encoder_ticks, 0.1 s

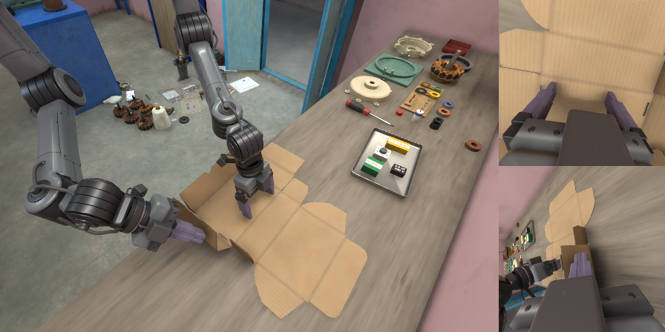R joints 17 -10 30 77 -60 -56 37, 594 -169 895, 53 52 -67, 5 -81 -58, 0. L joints 30 -12 -23 46 13 -64 17, 599 35 798, 25 2 -97, 6 -100 0, 94. Torso joints 535. Base. Camera 827 -270 1409, -42 48 -77, 74 68 2
2239,1935,2387,2922,1369,1405,2471,0,2385,1909,1786,2570,2197,1314,2242,94,535,0,0,2048

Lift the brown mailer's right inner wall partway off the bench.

2283,1968,2377,2893,1327,1316,2506,4,2382,1907,1788,2551,2194,1332,2245,94,534,0,0,2048
